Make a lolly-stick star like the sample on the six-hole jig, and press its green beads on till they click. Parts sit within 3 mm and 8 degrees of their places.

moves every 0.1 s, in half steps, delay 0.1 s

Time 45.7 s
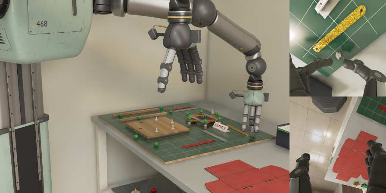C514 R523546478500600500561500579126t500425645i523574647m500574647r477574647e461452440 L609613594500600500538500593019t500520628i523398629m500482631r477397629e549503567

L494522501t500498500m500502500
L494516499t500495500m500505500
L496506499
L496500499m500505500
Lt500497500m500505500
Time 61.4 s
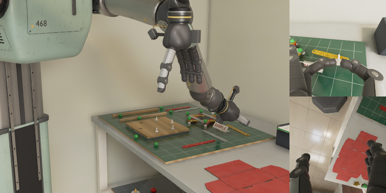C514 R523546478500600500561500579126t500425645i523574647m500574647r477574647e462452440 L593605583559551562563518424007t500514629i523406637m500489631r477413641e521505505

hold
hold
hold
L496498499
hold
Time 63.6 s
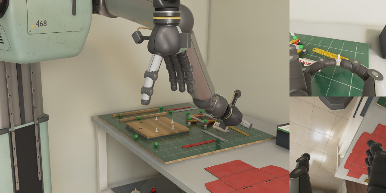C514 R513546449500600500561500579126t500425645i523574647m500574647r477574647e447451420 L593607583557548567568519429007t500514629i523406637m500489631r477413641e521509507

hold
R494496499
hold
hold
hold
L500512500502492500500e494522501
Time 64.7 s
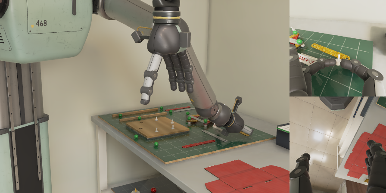C514 R512545449500600500561500579126t500425645i523574647m500574647r477574647e447451420 L594613583552546572573519434007t500514629i523406637m500489631r477413641e518518507

L498512500e491520504
L498508500e492516502
L498504500
hold
hold
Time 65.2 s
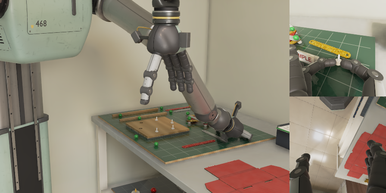C514 R512545449500600500561500579126t500425645i523574647m500574647r477574647e447451420 L594617583552546572573519434007t500514629i523406637m500489631r477413640e516523507

hold
Lt500499499m500502499
Lt500500501m500501500r500501500
Lt500501500m500499500r500501500
Lt500501500r500500501
Lt500502499m500499499
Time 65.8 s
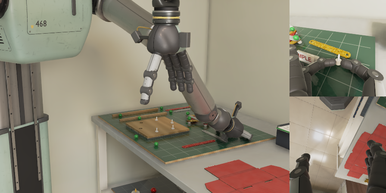C514 R512545449500600500561500579126t500425645i523574647m500574647r477574647e447451420 L594617583552546572573520434009t500515629i523406637m500488631r477412640e516523507

Lm500499500r500500501
Lt500506500m500494500r500500499
Lt500508500i500496496m500493500r500490492
Lt500508500i500495496
Lt500507501i500493494r500489491
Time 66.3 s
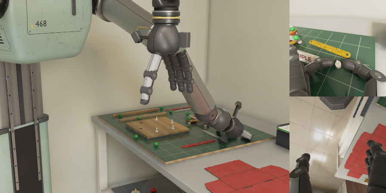C514 R512545449500600500561500579126t500425645i523574647m500574647r477574647e447451420 L594617583552546572573520434020t500520629i523406636m500483631r477411640e516523507

Lt500505501i500493494r500486488
Li500496497r500490491
L500496498i500496496r500493494
L500488498i500496496r500498498
L500478498t500498500m500501499r500496496
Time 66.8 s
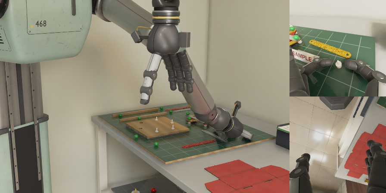C514 R512545449500600500561500579126t500425645i523574647m500574647r477574647e447451420 L594616583553546571573519434026t500525629i523400631m500481631r477402633e516522507

L498470500t500494499i500499500m500505498r500497497
L498466502498502502500t500492497i500505504m500508496r500499499
L498466502493506506500t500496500i500499500m500501500r500495496
L496470503486512509500t500499500i500500499m500501500
L496472501480518514500t500498500i500498498m500503500r500497497
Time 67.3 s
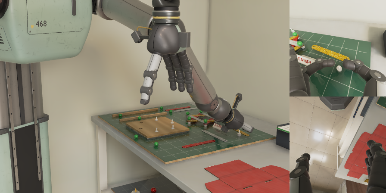C514 R512545449500600500561500579126t500425645i523574647m500574647r477574647e447450420 L594609583554552566569518430016t500519628i523401633m500485629r477401632e516513503

L498478500479520519500t500500501i500496496m500497502r500496496
L498486502479520519500i500496496
L496494503480520521500i500493494r500497498e533456520
L498496502480520521500m500498500
L500494502480520522500i500496496r500496496
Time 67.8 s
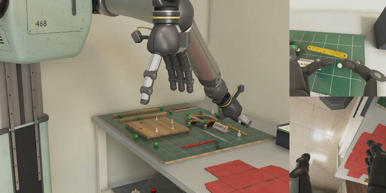C514 R512545449500600500561500579126t500425645i523574647m500574647r477574647e447450420 L594606583554571546553514416019t500519629i523400632m500483631r477400632e521503505

L498496502482520524500r500497498
L499494504482520524500
L498496502482520524500
L498496502484520524500
L498496502487520525500e539478551
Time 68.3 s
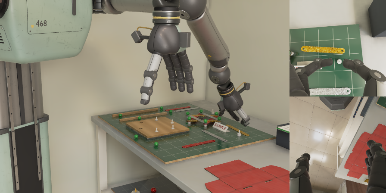C514 R512545449500600500561500579126t500425645i523574647m500574647r477574647e447450420 L594606583541588522532509406019t500519629i523398629m500482630r477398630e533494517

L498496500487522527500
L498496500487522527500
L500494502489520527500
L500496500492520528500
L500498498492520528500
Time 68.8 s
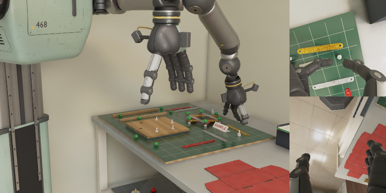C514 R512545449500600500561500579126t500425645i523574647m500574647r477574647e446451420 L594606583520598506511504401019t500519629i523397629m500482630r477399630e541492531

L498498498492520528500
L498502500495518526500
L498512500496514519500
L498518498499508513500
L498516500499504504500
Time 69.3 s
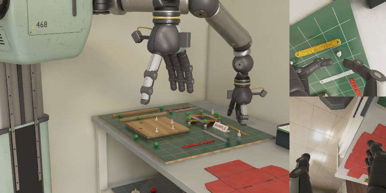C514 R512545449500600500561500579126t500425645i523574647m500574647r477574647e446451420 L594608582501600500497500400019t500519629i523397629m500482630r477399630e545494541

L496510501
L496504499
hold
hold
hold
L495500497
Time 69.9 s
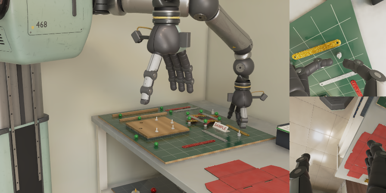C514 R512545449500600500561500579126t500425645i523574647m500574647r477574647e446451420 L594611582500600500496500400019t500519629i523397629m500482630r477399630e546497543

L495502495
L493510495
L493518495
L493524497
L496524501t500498500m500501500
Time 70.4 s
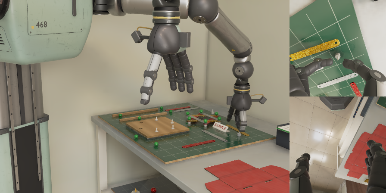C514 R512545449500600500561500579126t500425645i523574647m500574647r477574647e446451420 L593614581500600500496500400019t500519629i523397629m500482630r477399630e545499543

L498518500t500495500m500505500
L498508498t500495500
L498500498t500495500m500505500
Lt500496500m500505500
Lt500497500m500505500
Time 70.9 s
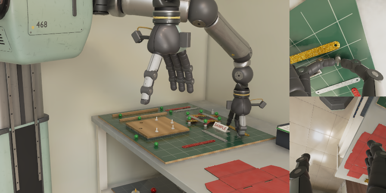C514 R512545449500600500561500579126t500425645i523574647m500574647r477574647e446451420 L593618581500600500496500400009t500515629i523397629m500487630r477399630e545502544

Lt500497500m500505500
Lt500500499m500501499
Lt500499498i500503503m500503498r500501501
Li500504504r500503502
Lt500497498i500505504m500504498r500504503
